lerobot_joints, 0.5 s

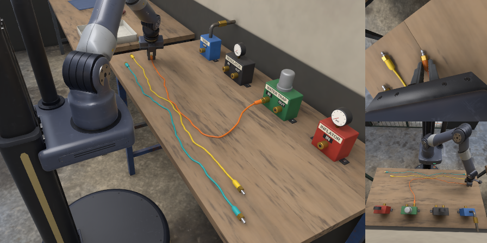R joints -47 57 74 17 32 -40, 437 462 15, 10 33 -94, 96 -28 0, 14. Torso joints 537. Base. Camera -48 -833 673, 36 70 -61, 89 -45 2
{"j1.pos": -47.4, "j2.pos": 56.8, "j3.pos": 73.7, "j4.pos": 16.9, "j5.pos": 32.0, "j6.pos": -39.5, "grip.pos": 13, "t1.pos": 536.6, "forward.pos": 0.0, "left.pos": 0.0, "turn_left.pos": 0.0}

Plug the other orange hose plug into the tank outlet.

{"j1.pos": -47.1, "j2.pos": 55.0, "j3.pos": 73.6, "j4.pos": 15.0, "j5.pos": 33.2, "j6.pos": -36.6, "grip.pos": 0, "t1.pos": 536.5, "forward.pos": 0.1, "left.pos": 0.0, "turn_left.pos": 0.0}
